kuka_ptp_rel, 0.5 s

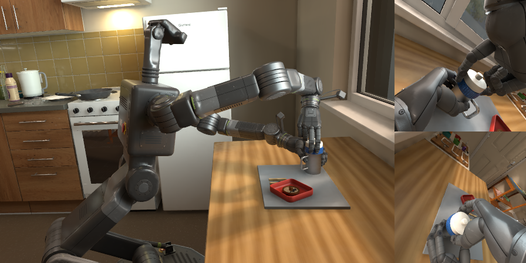R joints 121 31 -122 69 -78 112 -19, 551 -334 107, 0 0 -100, -66 -75 0, 52, tips 14 13 124, 25 79 125, 6 80 125, -10 41 57, -21 40 52. L joints 73 -15 -71 45 109 -21 20, 553 -335 61, -36 -88 -30, -93 38 0, 44, tips 16 -15 124, 22 -73 125, 4 -75 125, -12 -75 121, -28 -70 110. Torso joints 165. Base. Camera -184 -1141 474, 34 90 -27, 93 -37 -7

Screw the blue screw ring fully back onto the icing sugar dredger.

R: PTP_REL {A1 -2.09, A2 -4.19, A3 -9.78, A4 -21.21, A5 29.04, A6 1.39, A7 29.45}
R: GRIP(37.4)
R: SET_ring({ring_x 0.3, ring_y 1.2, ring_z -0.8})
R: SET_little({little_x -0.9, little_y 2.3, little_z -1.1})
L: PTP_REL {A1 -0.22, A2 -0.07, A3 0.20, A4 -0.18, A5 0.10, A6 -0.09, A7 -0.41}
L: GRIP(29.2)
SET_torso({t1 0.9})
